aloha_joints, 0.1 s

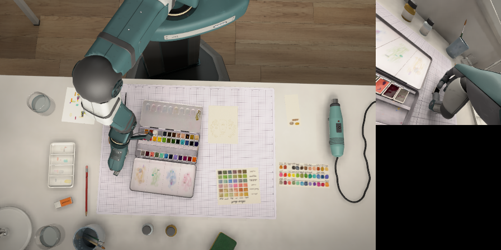R joints 44 70 113 -40 -7, 401 -311 755, -5 -5 -100, 78 -62 0, 6, tips 18 31 107, 18 61 108, 7 43 71. Torso joints 754. Camera 573 -121 2021, -18 6 -98, 29 96 0
[0.764, 1.217, 1.980, -0.702, -0.116, 0.06, 0.018, 0.031, 0.107, 0.018, 0.061, 0.108, 0.007, 0.043, 0.071, 0.754]

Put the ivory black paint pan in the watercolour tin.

[0.764, 1.217, 1.979, -0.701, -0.116, 0.00, 0.018, 0.034, 0.105, 0.019, 0.056, 0.106, 0.007, 0.043, 0.068, 0.754]
